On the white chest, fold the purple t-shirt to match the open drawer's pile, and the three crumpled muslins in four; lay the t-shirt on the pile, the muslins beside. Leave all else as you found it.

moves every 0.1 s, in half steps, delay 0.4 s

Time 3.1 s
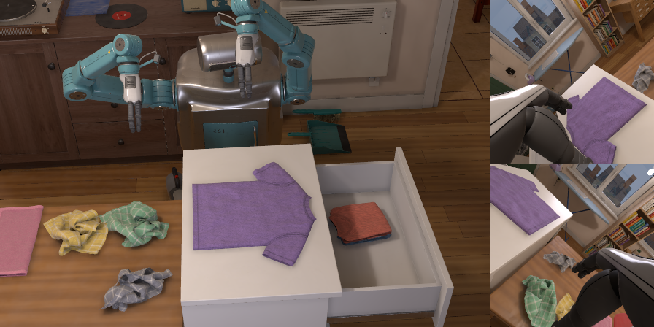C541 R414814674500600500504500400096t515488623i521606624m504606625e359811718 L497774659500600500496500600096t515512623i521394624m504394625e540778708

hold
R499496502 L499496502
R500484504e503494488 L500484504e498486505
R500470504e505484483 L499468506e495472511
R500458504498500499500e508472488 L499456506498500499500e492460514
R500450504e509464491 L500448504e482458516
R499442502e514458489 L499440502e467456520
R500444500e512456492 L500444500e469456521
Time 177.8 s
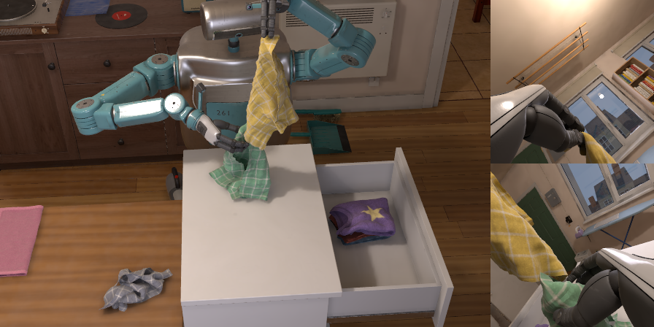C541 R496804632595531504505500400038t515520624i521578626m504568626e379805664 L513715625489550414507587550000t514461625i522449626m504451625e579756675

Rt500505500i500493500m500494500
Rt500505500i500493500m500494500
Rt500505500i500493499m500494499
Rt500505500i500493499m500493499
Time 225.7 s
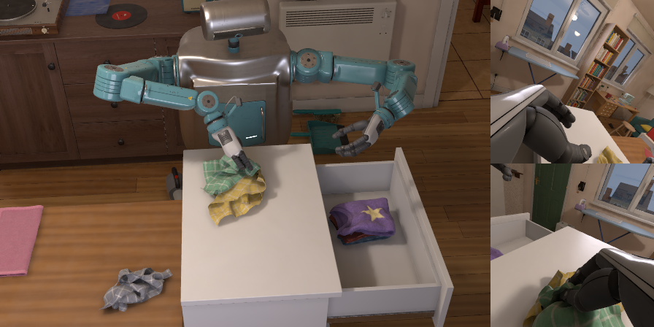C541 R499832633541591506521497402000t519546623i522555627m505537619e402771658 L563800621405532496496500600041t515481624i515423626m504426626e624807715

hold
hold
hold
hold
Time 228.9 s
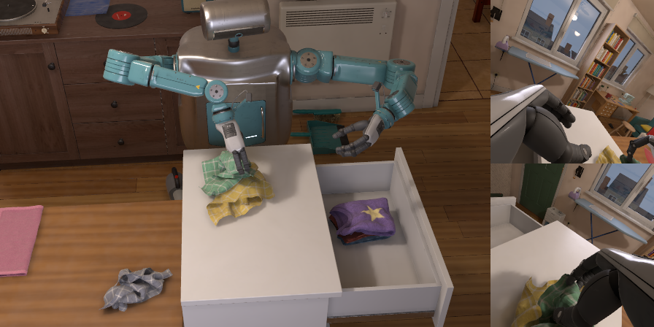C541 R496821624521598504512501401039t515520625i521573625m504574626e410761661 L564800621405532496496500600041t515481624i515423626m504426626e624806716

R480504462497524516500e537494501
R479510460498522510500e529500498
R476522456498522504500
R472536455499522502500
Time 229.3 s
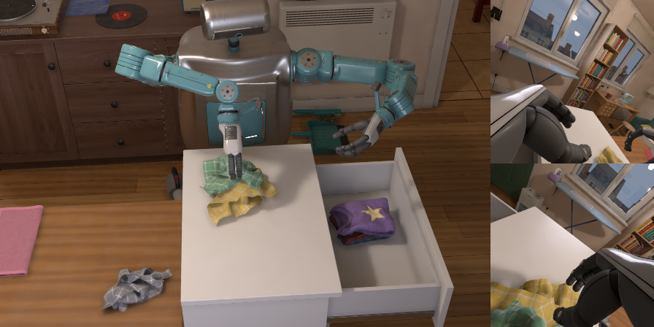C541 R491820616506600499493499400039t515520625i521573625m504574626e420757662 L564800621405532496496500600041t515481624i515423626m504426626e624806716

R471548452500522500500
R473554453500522500500e500548470
R476548461500518500500e500548471
R483536470500512500500
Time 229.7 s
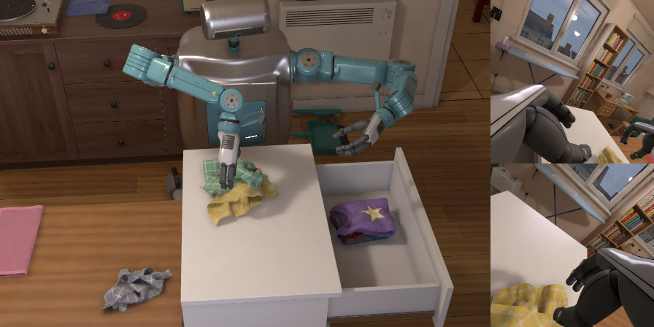C541 R486823608499600498477498403039t515520625i521573625m504574626e426758661 L564800622405532496496500600041t515481624i515423626m504426626e624806716

R489518484498506499500
R497506497
R500500500
hold
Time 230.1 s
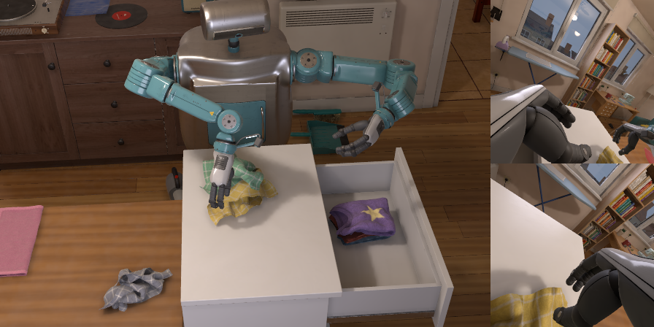C541 R481833599499600499463498407039t515520625i521573625m504574626e426766655 L564800621405532496496500600041t515481624i515423626m504426626e624806716

L501500498
R500508500
R500524500
R499536502e498528486
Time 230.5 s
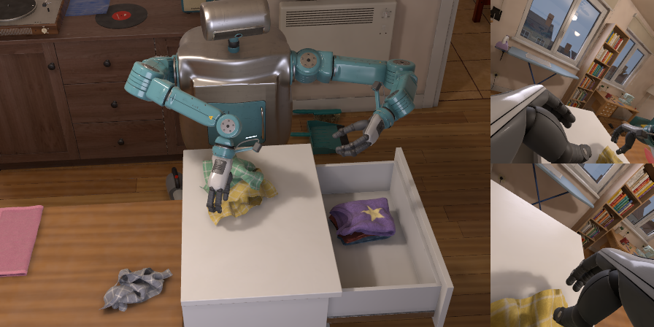C541 R480835598499600498462498408039t515520625i521573625m504574626e426768654 L564800622405532496496500600041t515481624i515423626m504426626e624807716

R499540502e492536483
R500540500
R500540500
R500530500
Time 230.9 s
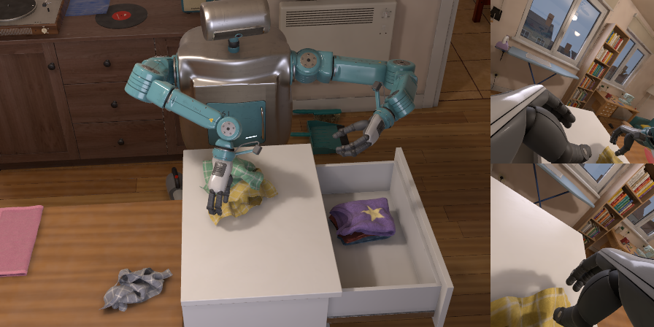C541 R480838597499600498462498408039t515520625i521573625m504574626e427769654 L564800621405532496496500600041t515481624i515423626m504426626e624807715

hold
R497508501
hold
hold
